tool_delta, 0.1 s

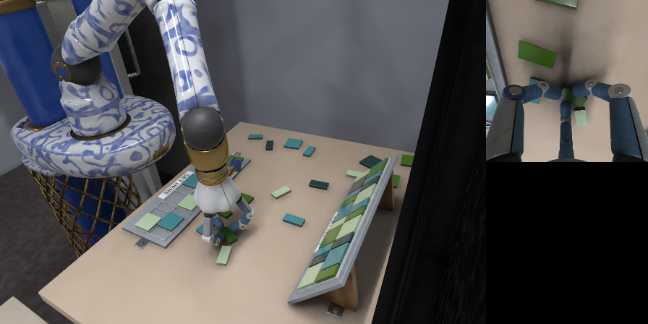R -99 517 516, 0 100 1, 58 0 -82, 20, tips 0 -17 131, 18 7 133, -16 7 133. Base. Camera 523, -6 55 83, 99 12 0

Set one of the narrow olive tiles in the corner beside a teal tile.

R500500500500500500485t500501500i493499496m508498496 B500500500
